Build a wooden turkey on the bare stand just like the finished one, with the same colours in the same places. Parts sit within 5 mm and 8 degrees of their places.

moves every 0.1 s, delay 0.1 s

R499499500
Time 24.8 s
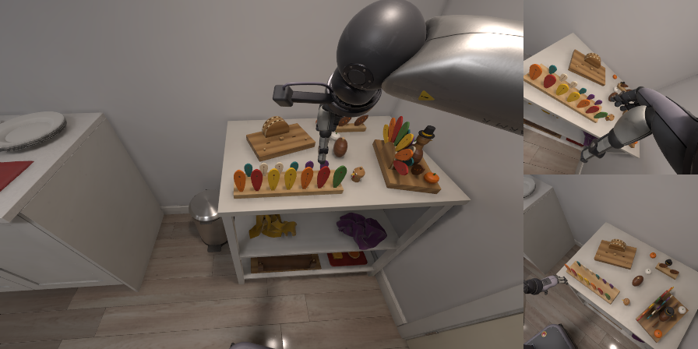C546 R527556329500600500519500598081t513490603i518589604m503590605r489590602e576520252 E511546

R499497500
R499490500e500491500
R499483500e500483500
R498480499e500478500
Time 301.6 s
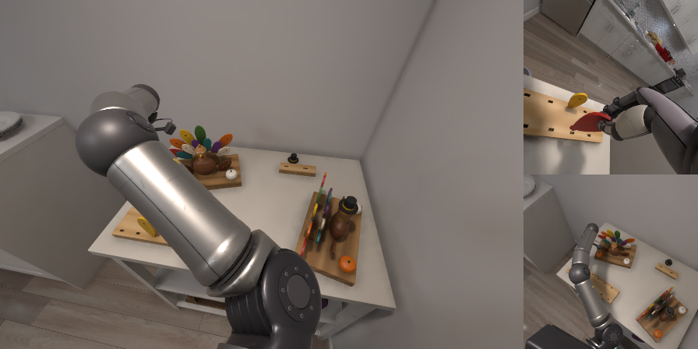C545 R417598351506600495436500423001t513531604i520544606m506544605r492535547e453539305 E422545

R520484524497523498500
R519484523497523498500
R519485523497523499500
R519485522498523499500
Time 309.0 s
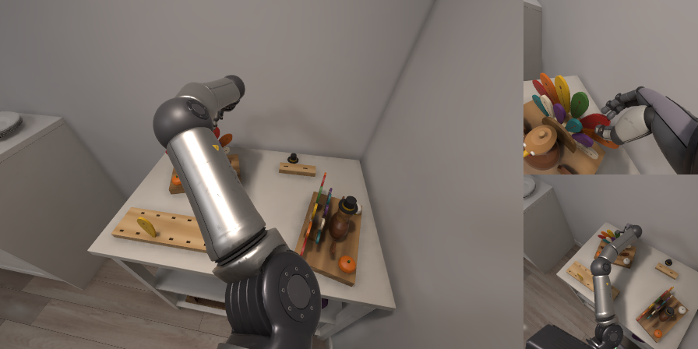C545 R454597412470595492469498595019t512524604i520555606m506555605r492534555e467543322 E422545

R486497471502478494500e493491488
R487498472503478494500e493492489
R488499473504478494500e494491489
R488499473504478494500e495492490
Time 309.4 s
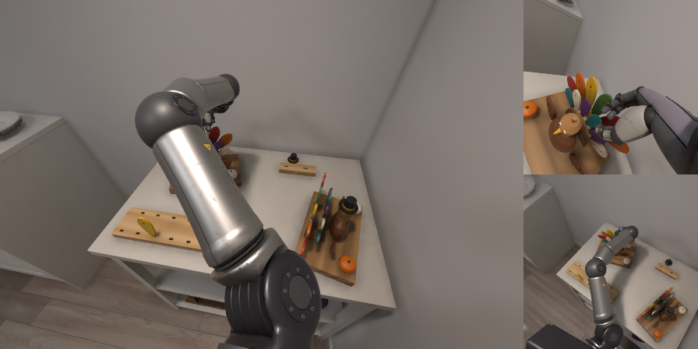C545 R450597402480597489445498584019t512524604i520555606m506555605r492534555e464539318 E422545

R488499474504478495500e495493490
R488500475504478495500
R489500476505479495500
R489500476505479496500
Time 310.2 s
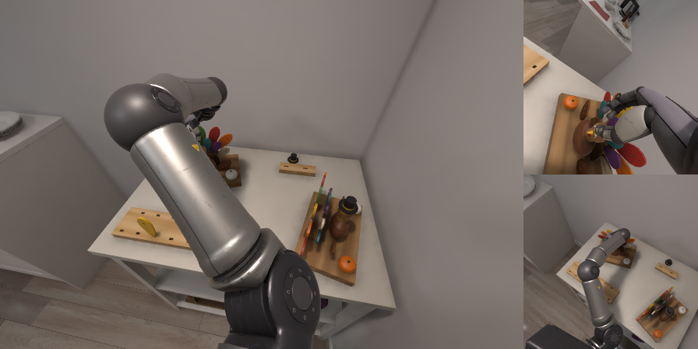C545 R443597386496600496410499544019t512524604i520555606m506555605r492534555e461533310 E422545

R490501477506479498500e495496490
R490501477507478498500
R490501477507478499500
R491501477507478499500
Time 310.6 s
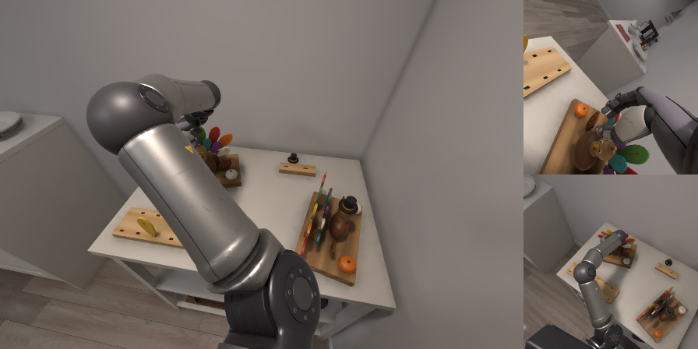C545 R439598378499600503402499518019t512524604i520555606m506555605r492534555e460531306 E422545

R491501477506479499500
R491501477506478500500
R491501478507478500500e497497491
R491501478507478501500
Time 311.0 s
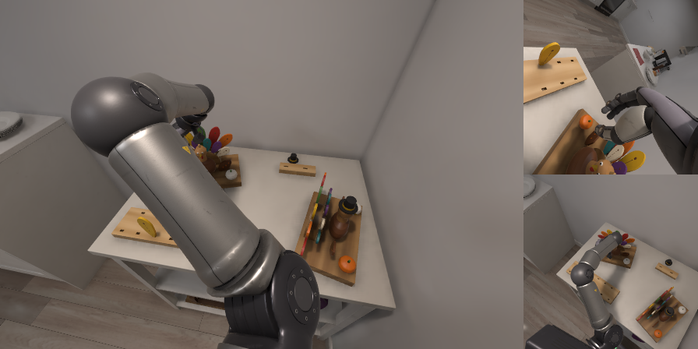C545 R436599371498599511400499492019t512524604i520555606m506555605r492534555e460529303 E422545

R491502478507479501500
R491502477506479502500
R491502477506478502500
R491502477506478502500
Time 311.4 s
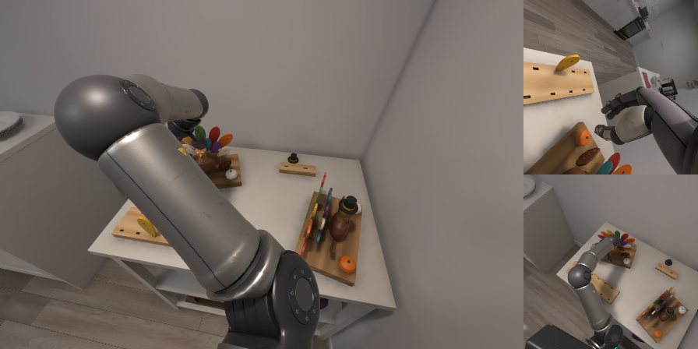C545 R432600364493598518406499466019t512524604i520555606m506555605r492534555e459527299 E422545

R491502477506478503500e498497493
R491502477506479503500e498498493
R491503476506478504500e498498493
R491503476505478504500
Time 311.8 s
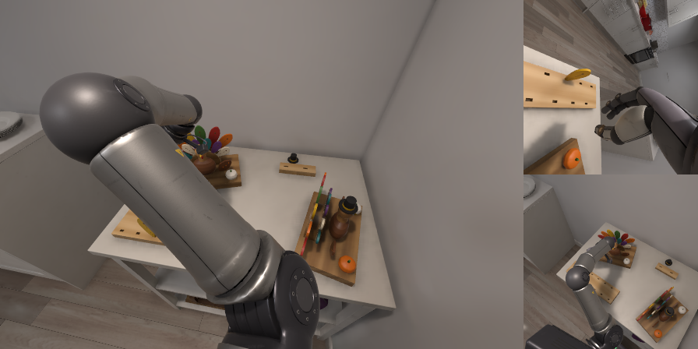C545 R429601356484596522418500442019t512524604i520555606m506555605r492534555e459526297 E422545

R491503476505478505500
R490504476504479505500
R490504475505479505500
R489505474504479505500e498500495
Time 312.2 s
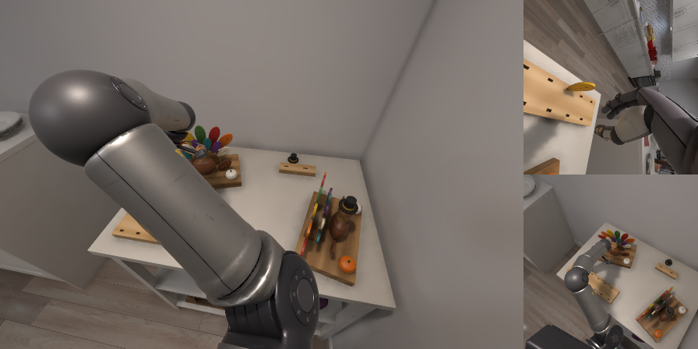C545 R425602348472594522436499423019t512524604i520555606m506555605r492534555e459525295 E422545

R489505473504478505500e498500496
R490507473503478505500e509495505
R489508473503478506500e534485523
R489510472502479506500e548485536
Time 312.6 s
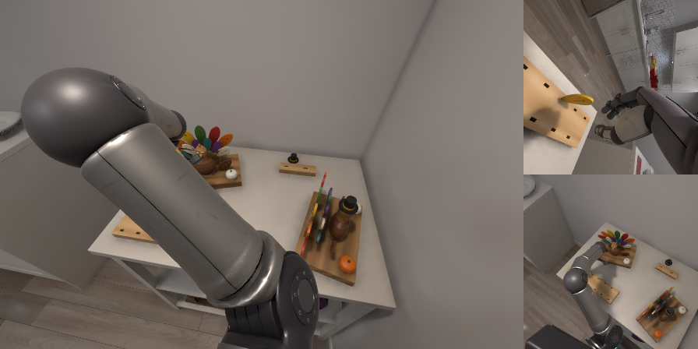C545 R421604339461591518459500409019t512524604i520555606m506555605r492534555e460524294 E422545

R488512472502480507500e548493541
R490516478502484505500e535504537
R493518486501489504500e523510531
R496514493e512509520
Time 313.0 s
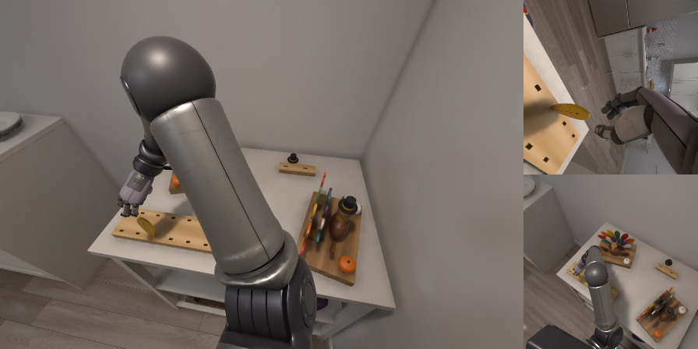C545 R417609331453587510479500402019t512524604i520555606m506555605r492534555e474521306 E422545

Re505505510
hold
hold
hold
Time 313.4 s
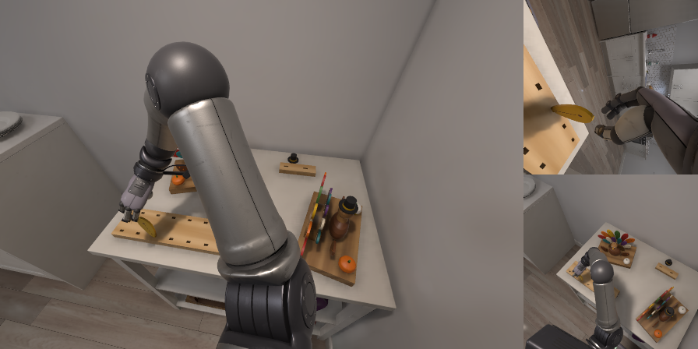C545 R416612329451587508483500401019t512524604i520555606m506555605r492534555e478523311 E422545

hold
R501511499500499500500e504508511
R501521499501498501500e508515521
R501526499e509518524
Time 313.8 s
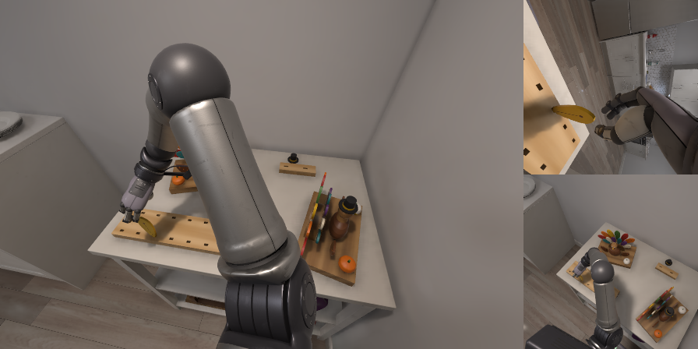C545 R416614329451587508484500401019t512524604i520555606m506555605r492534555e478523312 E422545

R500522500e506515519
R500513499e503510511
hold
hold
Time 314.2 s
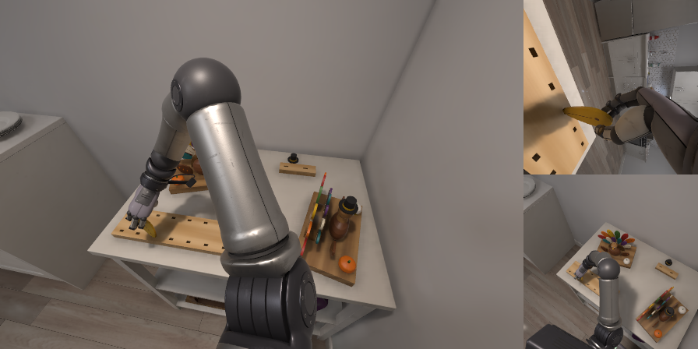C545 R416621329450586508485501401019t512524604i520555606m506555605r492534555e480529319 E422545

hold
hold
Rt500505500i500493500m500495500
hold
Rt500505500i499493499m500495500
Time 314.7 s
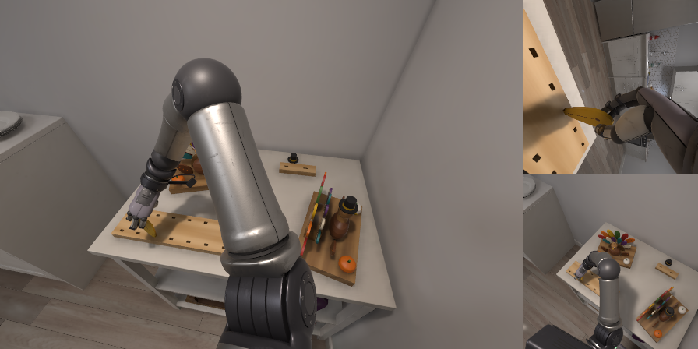C545 R416621329450586508485501401017t512525605i520554606m506554605r492534555e480529319 E422545

Rt500505500i499493499m500495500
Rt500505500i500494500m500495500
Rt500505500i500495500m500494500
Rt500500499i500500499m500494499
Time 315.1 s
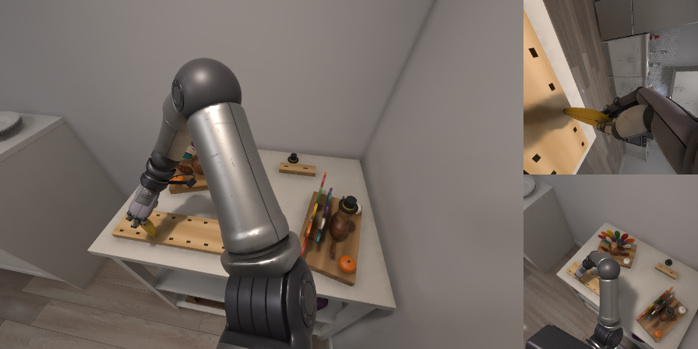C545 R416621329450586508485501401004t512530605i520546606m506547606r492534555e480529319 E422545

Rt501507497i499495498m499498498
Rt502514495i498493497m499497497r500500498
Rt502519493i498491497m499495497
Rt502517494r500500497
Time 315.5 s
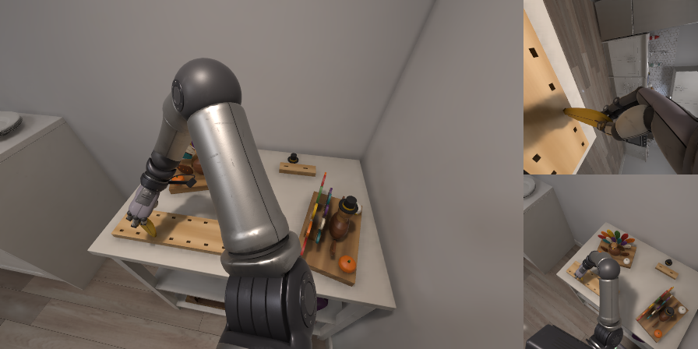C545 R416621329450586508485501401002t512530604i520544606m505545605r492534555e480529319 E422545

Rm500494497
R500493499r500500498
R501483499i497491496r500500498e510493498
R505475503500503498500e516489496
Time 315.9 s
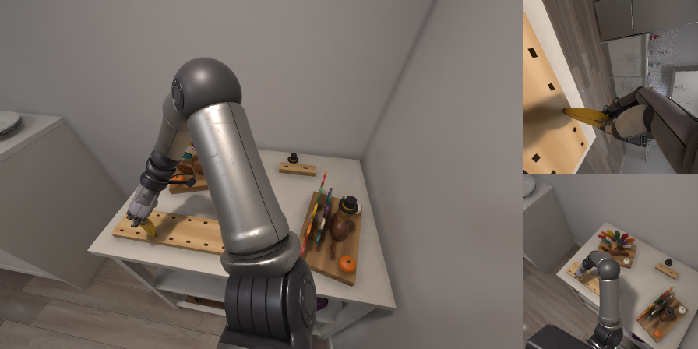C545 R416621329450586508485500401001t513531604i521544606m506545605r492534552e480529319 E422545

R514473511499508496500r500500498e519486493
R523478519498514494500e517485490
R529484524498518493500r500500498e512485488
R531489527497520492500e507487488
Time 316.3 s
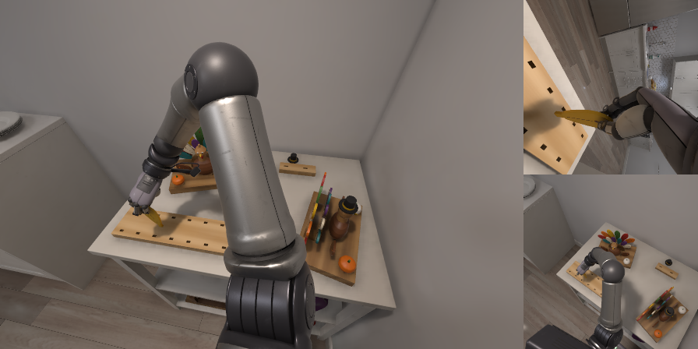C545 R421612334455589512474500403001t512531604i521544606m506546605r492534549e486524317 E422545

R530492527497521492500e504490490
R528493527496521492500r500501499
R527495526496521492500
R527496525495521492500
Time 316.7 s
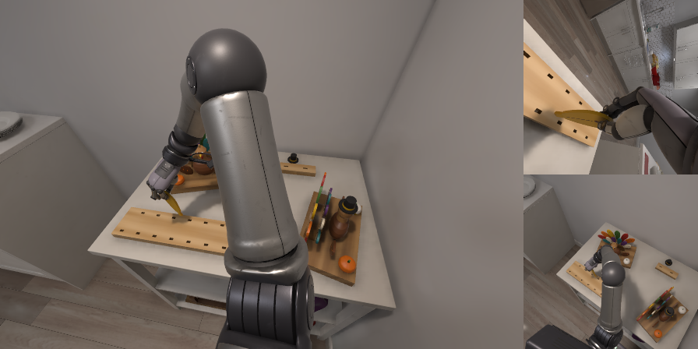C545 R432610344468593518451499413001t512531604i521544606m506546605r492535548e489520313 E422545

R526496524495521492500
R525496523494521493500t503516494r499501499e495499497
R524497523494521493500e490500497
R523497523494521494500e483502497
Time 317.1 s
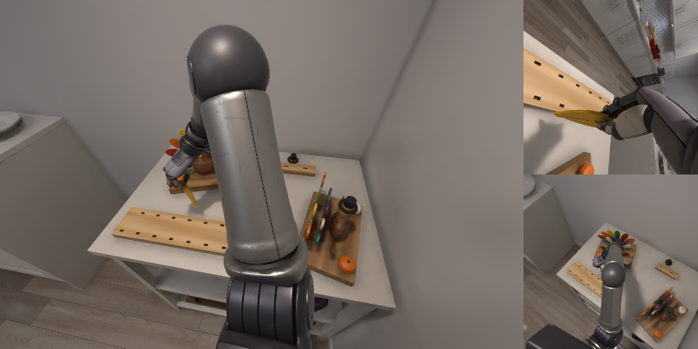C545 R441609352479596518433499426001t512531604i521544606m506546605r492535547e489519312 E422545

R522498522493521494500e485504499
R522498522493522495500e490505502
R521498522492522495500e489507504
R522498522492521496500e489509506
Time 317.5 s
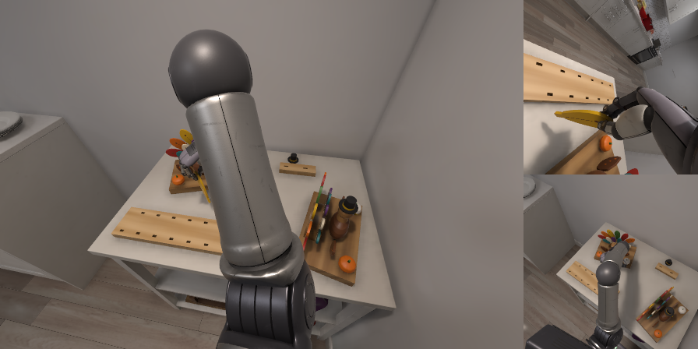C545 R449608360491599514416500446001t512531604i521544606m506546605r491536547e485520311 E422545

R521498522492521497500e492510508
R521499522492521497500
R521499522492521498500
R522499522491521498500
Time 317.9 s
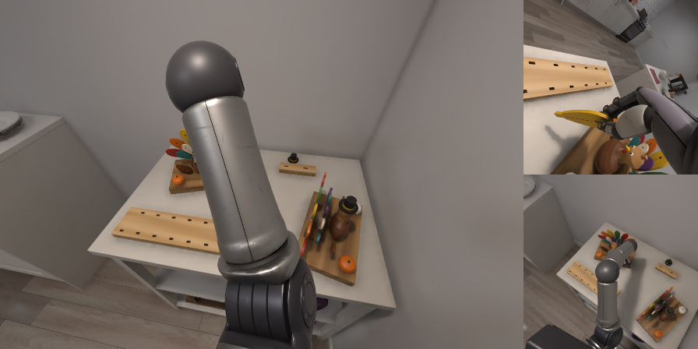C545 R458608369498600504404499473001t512531604i521544606m506546605r491536547e482523314 E422545

R521499522491521499500
R521499522491521499500
R521499522492521500500
R521499522492521500500
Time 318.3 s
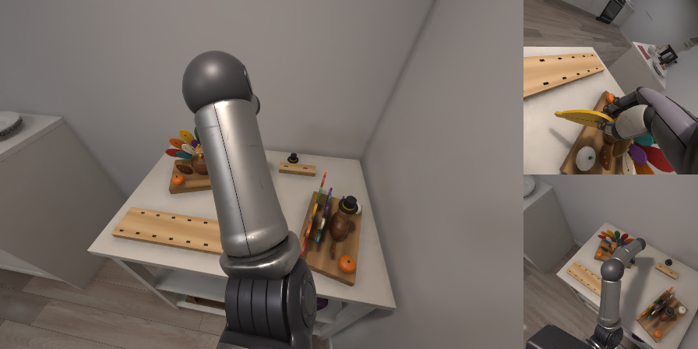C545 R465608376499600493400499498001t512531604i521544606m506546605r491536547e484527318 E422545

R522500522492522501500
R522501522491522502500e508515515
R521501523491521502500
R521501523492521503500
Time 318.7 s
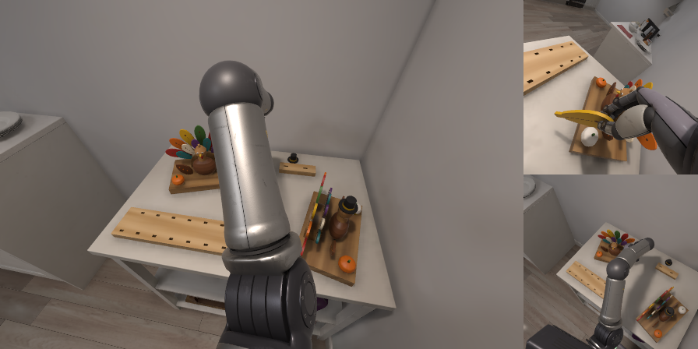C545 R473608384494598483403499525001t512531604i521544606m506546605r491536547e487531323 E422545

R521501524492521503500
R522501523492521504500t504516494
R522501524493521504500
R521501524493521505500
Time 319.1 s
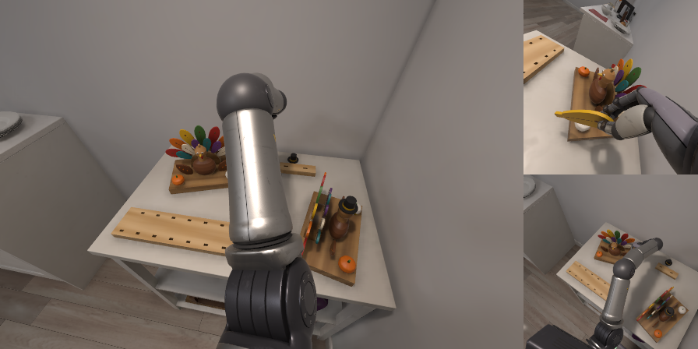C545 R480608393485596475413499549001t512531604i521544606m506546605r491536547e492537328 E422545

R521502525494522505500
R521503525494522506500
R521504526494521506500
R521505527494521507500
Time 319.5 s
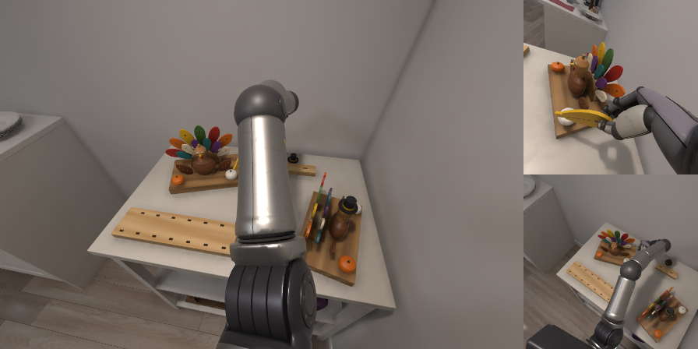C545 R487609402472592473429499570001t513531604i521544606m506546605r491536547e498542332 E422545

R520506529495521507500
R518508531495522508500e514534512
R514509532496522508500e513536512
R506514531496521508500
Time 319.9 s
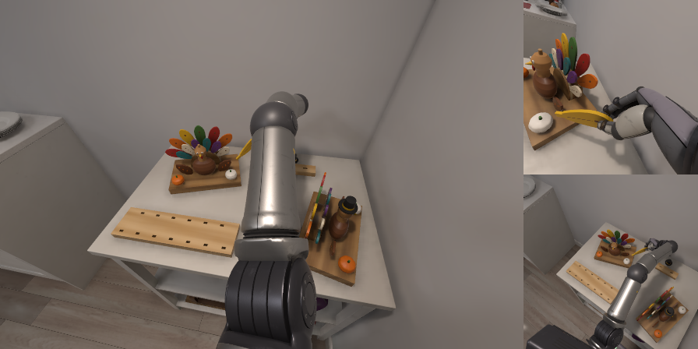C545 R494612413457587476449499586001t513531604i521544606m506546605r491536547e504552336 E422545

R494518529497521508500
R481521522498521508500
R469521512499521508500
R464518502499517507500
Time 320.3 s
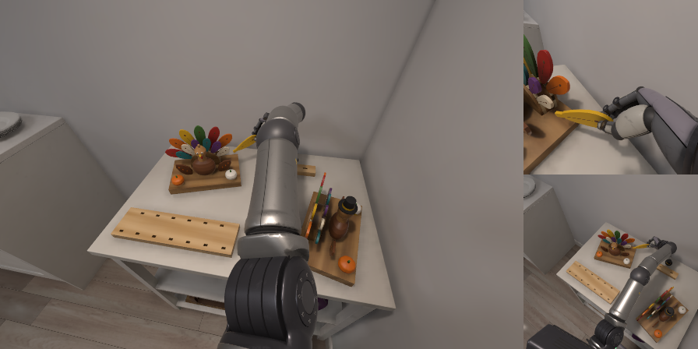C545 R492617422445582483470499595001t513531604i521544606m506546605r491536547e507562339 E422545

R466514496499511504500
R476509495
R487505496
hold
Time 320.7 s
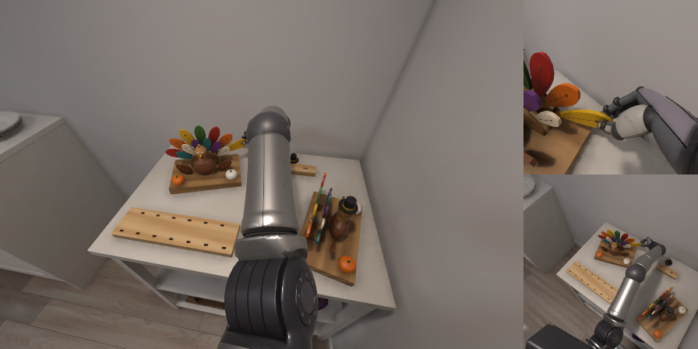C545 R480623423438578492486499599001t513531604i521544606m506546605r491536547e502557338 E422545

hold
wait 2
R500499499
R500499500499502500500
R499500500495506500500
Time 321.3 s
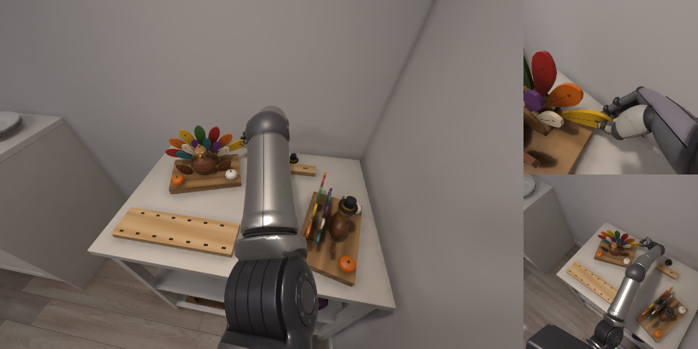C545 R480624423438578492485499599001t513531604i521544606m506546605r491536547e501557338 E422545

R497500500494508500500
hold
R497499498
R498499498
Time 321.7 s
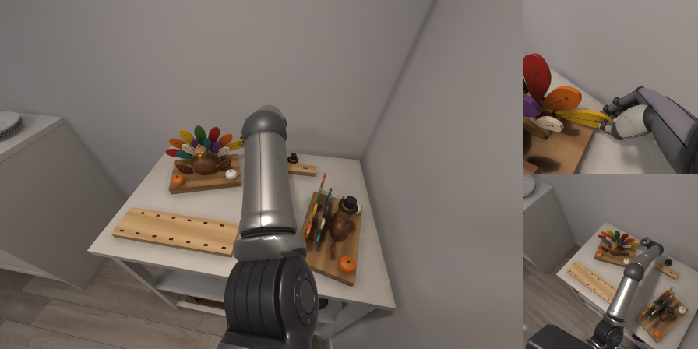C545 R479624423438578492493504600001t513531604i521544606m506546605r491536547e500556338 E422545

R497500498
R495501498
R493502498
R491502498
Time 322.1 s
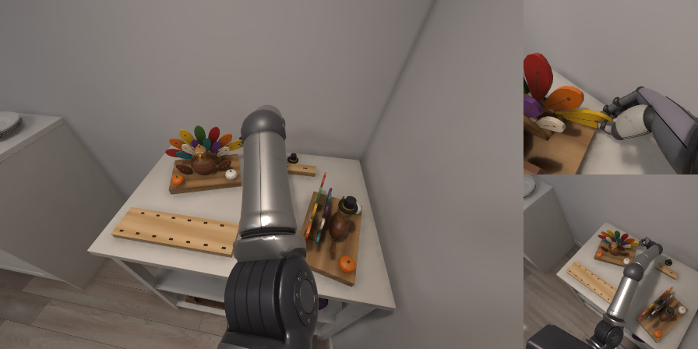C545 R478624423438578492493504600001t513531604i521544606m506546605r491536547e499556338 E422545

R490503497
R489503497
R491502497
Rt504516494i497490496
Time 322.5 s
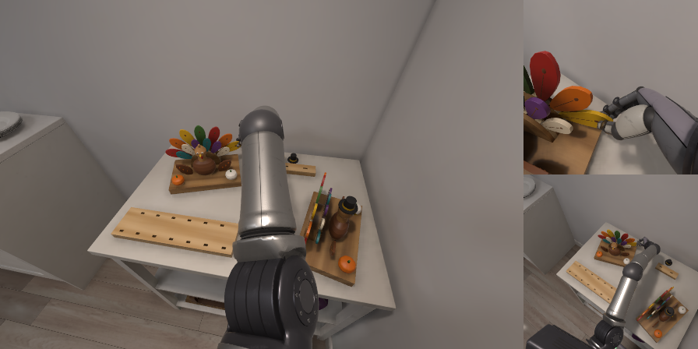C545 R474626423438578492493504600001t513531604i521544606m506546605r491536547e498556338 E422545

hold
hold
Rt503513496i497493497m499495498
Rt501504499i499498499m500498499
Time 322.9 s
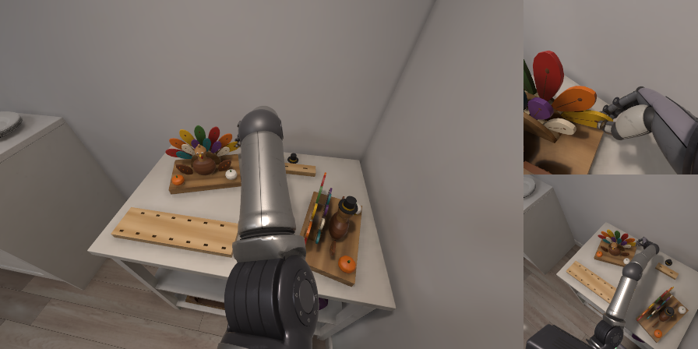C545 R474626422438578492493504600001t513531604i521544606m506546605r491536547e498556338 E422545

Rt500499500i500501500m500501500
Rt500498500i501502500m500502500
Rt500497500i500503500m500503500
Rt500496500i500504500m500504500
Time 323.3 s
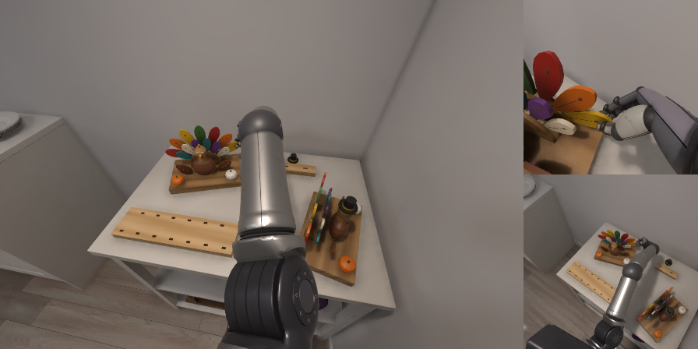C545 R474626422438578492493504600006t512529605i521546606m506548605r491536547e498556338 E422545

Rt500494500i500509500m500507500r500499504
Rt500496500i499507500
Rt500498500r501499504
Rr501499504
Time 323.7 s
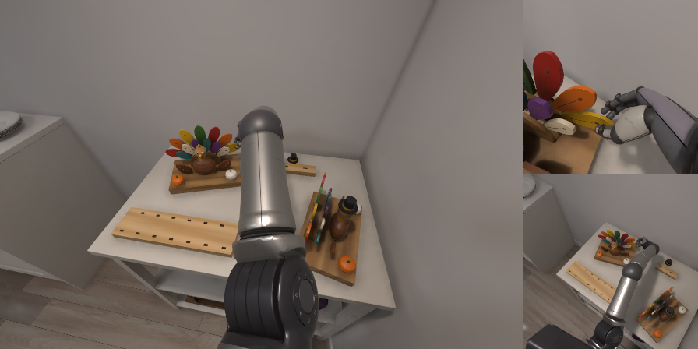C545 R474626422438578492493504600018t512524605i521554606m506554605r491535550e498556338 E422545

Rr500499504
Rr500499504
R501498499m499500500
R507494500
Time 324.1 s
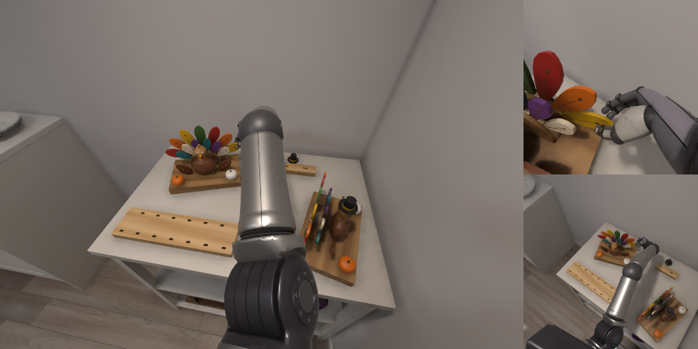C545 R474626422438578492493504600019t512523605i520555606m506555605r492534555e498556338 E422545

R514488501
R518485501
R518485501
R512490500
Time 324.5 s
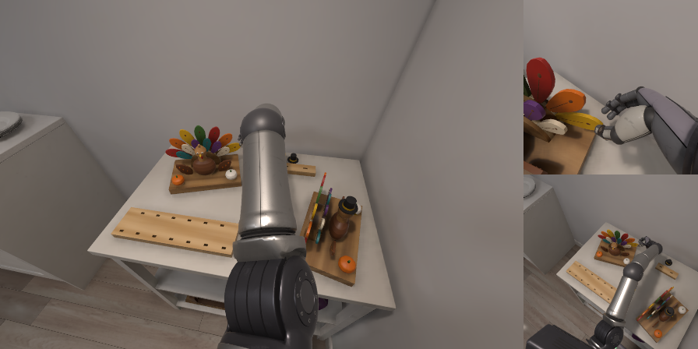C545 R478622423438578492493504600019t512523605i520555606m505555605r492533556e499555337 E422545

hold
R501498499
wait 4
R499499498
hold
hold
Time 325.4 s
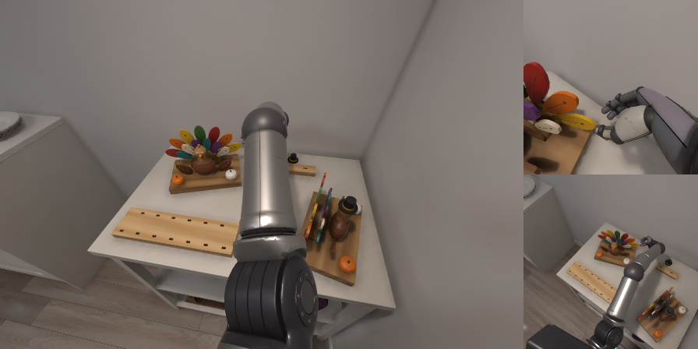C545 R481621423438578492493504600019t512523605i520555606m505555605r492533556e500555337 E422545

hold
R512501499500500497500t500493500i500508500m500508500
R525503499501500493500t500486500i500514500m500514500
R541505499502499487500
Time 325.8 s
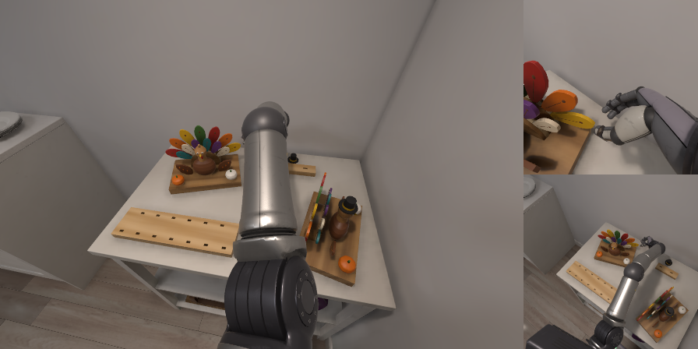C545 R483621423439579492493505600027t512520605i520559606m505559605r492533556e500555337 E422545

R549505499502499483500
R552504499502499481500
R551504499503499480500e502507503
R549504499503498479500
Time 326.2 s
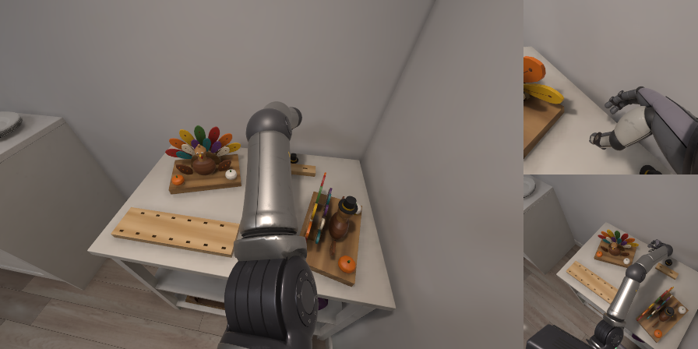C545 R500623424456589494493504600046t512510605i520568606m505569605r492533556e502556338 E422545

R548505499503498479500
R549506499503499479500
R550509499504499480500
R550514499504499481500
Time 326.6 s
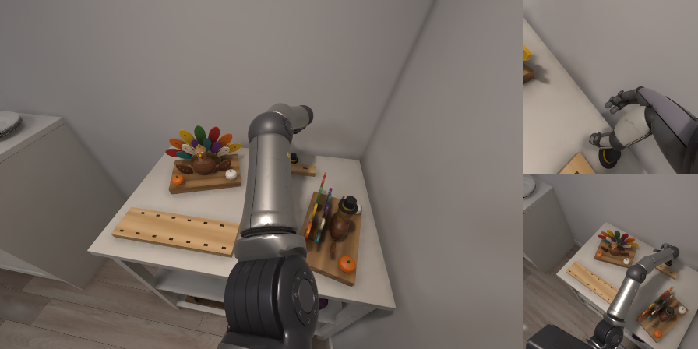C545 R518626424480598496491502600047t512510605i520569606m505569605r492533556e503558338 E422545

R546519499503499483500
R533523499502499487500
R518524499501500492500
R506517498
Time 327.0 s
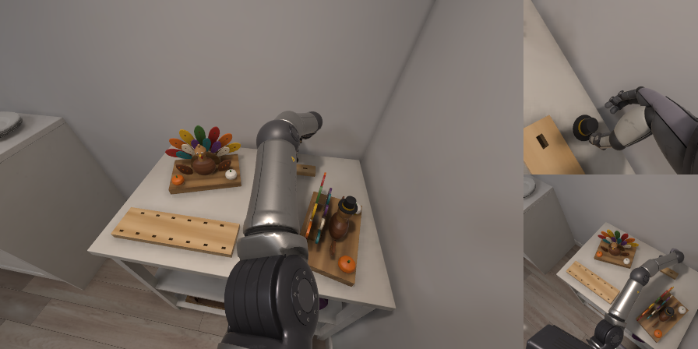C545 R534633424498600500490500599047t512510605i520569606m505569605r492533556e507563339 E422545

hold
hold
hold
hold
hold
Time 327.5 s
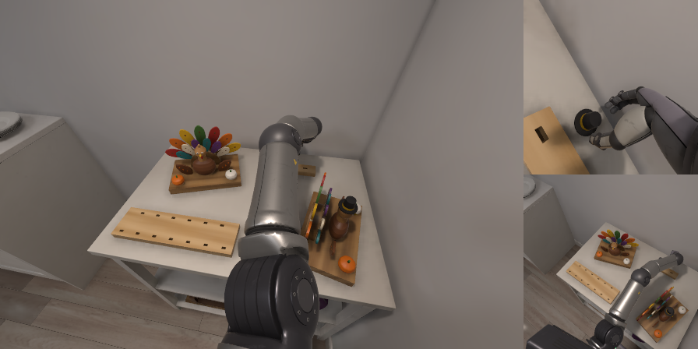C545 R535636424500600500490500600047t512510605i520569606m505569605r492533556e508565339 E422545

hold
R497508500
R496516501
R497521501
R499518500
R499510499
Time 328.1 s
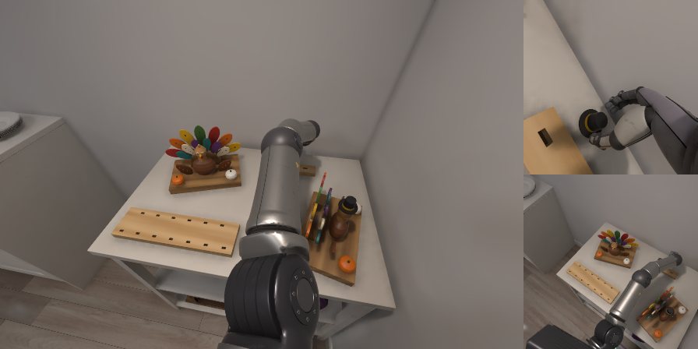C545 R534641424500600500490500600047t512510605i520569606m505569605r492533556e509568339 E422545

R499504498
hold
hold
hold
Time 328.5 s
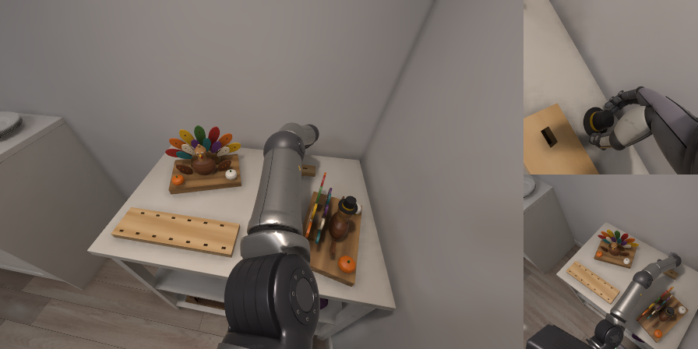C545 R534644425500600500490500600047t512510605i520569606m505569605r492533556e511570339 E422545

Rt500506500i500495500m500495500
hold
Ri500494500m500495500
Rt500505500i500494500m500495500
Rt500504500i500494500m500495500
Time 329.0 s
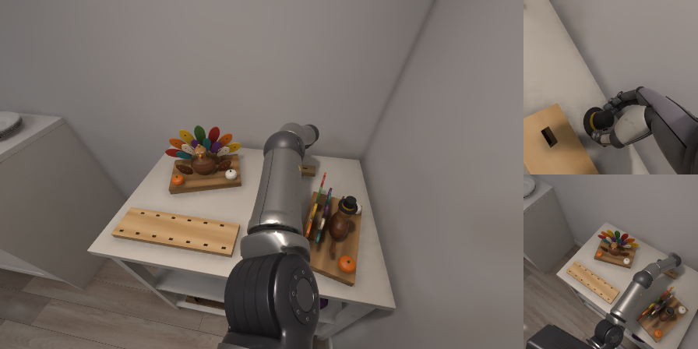C545 R534644424500600500490500600036t513515605i520563606m505563605r492533556e511570339 E422545

Rt500505500i500493500m500495500
Rt500505500i500493500m500495500
Rt500505500i500493500m500495500
Rt500501500i500498500m500495500
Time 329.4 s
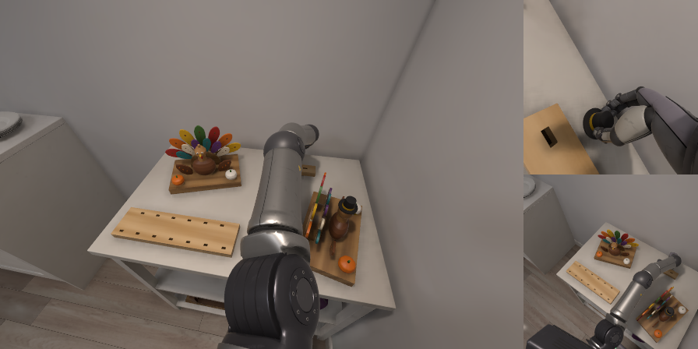C545 R534644424500600500490500600024t512520605i520556606m505557605r492533556e511570339 E422545

Ri499499499m500495500
Rt500503499i499497499m500499500
Rt501510498i499493498m500498499r500500499
Rt501515497i499491498m500496498r500500497
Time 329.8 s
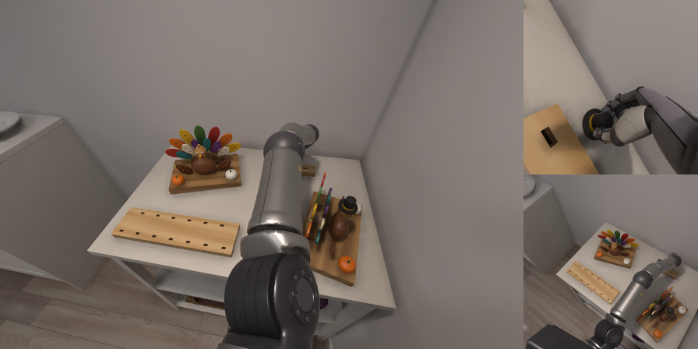C545 R534644425500600500490500600023t512519605i520554606m505554606r492533556e511570339 E422545

Rt501515497i499491498
Rm500495498r500500497
Rr500500498
R498493498500499500500t502515496r500500498
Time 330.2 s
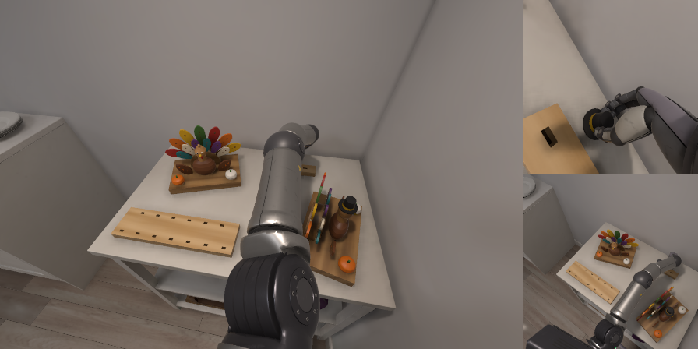C545 R534644425500600500490500600021t512520605i520554606m505554605r492534553e511570339 E422545

R496482497i498491497r500500498
R486471495500497500500r500500498
R471464490500495500500i498490497m500494497r500500498
R457462486500493500500t503516496r500501498
